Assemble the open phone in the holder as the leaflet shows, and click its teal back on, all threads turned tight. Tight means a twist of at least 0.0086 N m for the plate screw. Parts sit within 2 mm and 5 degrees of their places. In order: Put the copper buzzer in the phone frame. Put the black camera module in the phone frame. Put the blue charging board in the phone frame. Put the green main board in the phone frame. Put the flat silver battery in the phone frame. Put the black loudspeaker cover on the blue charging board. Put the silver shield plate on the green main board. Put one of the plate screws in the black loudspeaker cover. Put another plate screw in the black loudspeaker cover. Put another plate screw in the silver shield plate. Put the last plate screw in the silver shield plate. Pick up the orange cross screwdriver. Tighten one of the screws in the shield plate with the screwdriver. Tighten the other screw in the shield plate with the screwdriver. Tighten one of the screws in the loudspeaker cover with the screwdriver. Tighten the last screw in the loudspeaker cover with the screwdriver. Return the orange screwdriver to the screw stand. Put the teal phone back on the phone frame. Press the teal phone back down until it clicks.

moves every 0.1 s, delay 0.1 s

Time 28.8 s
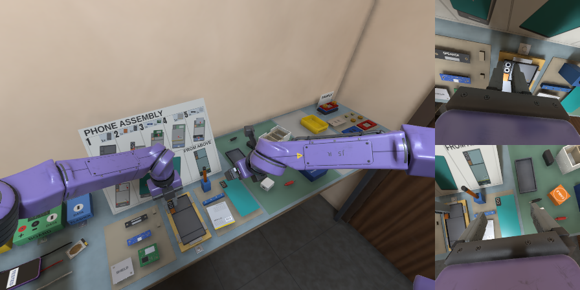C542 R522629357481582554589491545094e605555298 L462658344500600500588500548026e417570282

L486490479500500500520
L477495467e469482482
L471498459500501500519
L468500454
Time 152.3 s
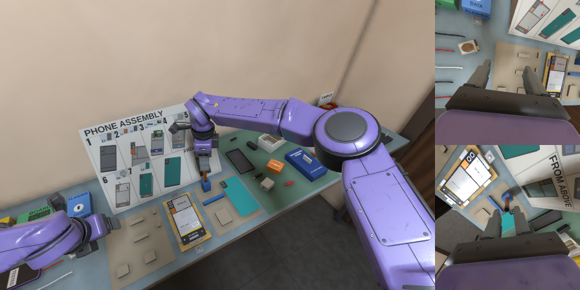C542 R492631364500600500497500600029e557560314 L426640312491587548589485544069e380549234

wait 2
R499505499
R498512499500500500497
R498522499
R499530500500500500497
R500535500
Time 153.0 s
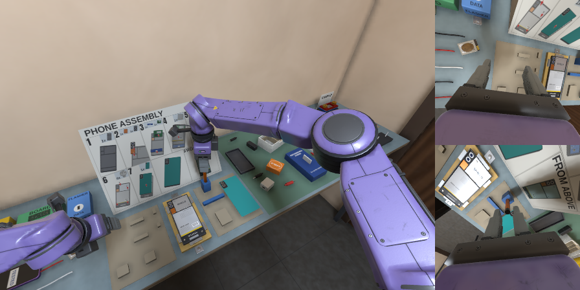C542 R491634364500600500497500600026e557561314 L425640312491587548589485544069e380549234

R500535500
R500529500
R500521500500500500500
R500513499
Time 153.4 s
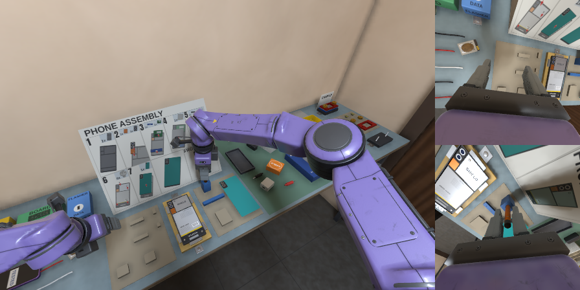C542 R491645364500600500497500600023e556567315 L425640311491587548589485544069e380549234

hold
hold
R500500500500500500477
hold
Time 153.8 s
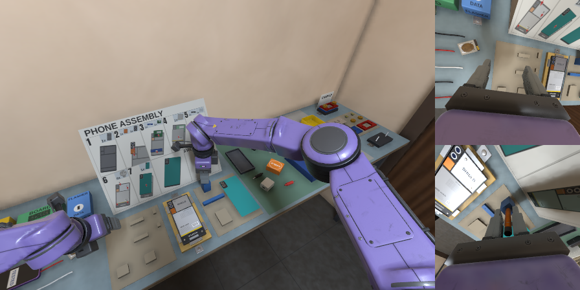C542 R491648364500600500497500600023e555569315 L426640312491587548589485544069e380549234

hold
hold
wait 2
R500493500
R500485500
